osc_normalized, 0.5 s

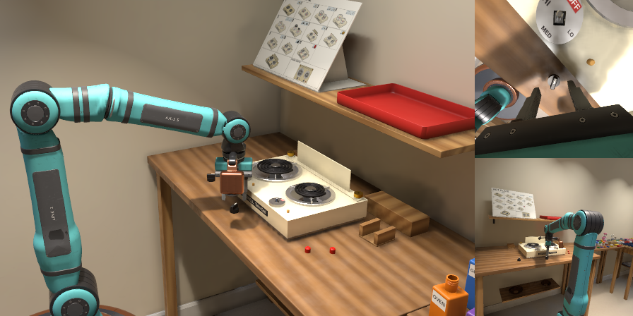R 507 -240 54, 0 0 -100, 66 -75 0, 53. Base. Camera -628 -1350 826, 67 64 -38, 69 -72 -1

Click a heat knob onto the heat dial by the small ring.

[-0.004, -0.003, -0.131, 0.001, 0.001, -0.015, 0.04, 0.000, 0.000, 0.000]
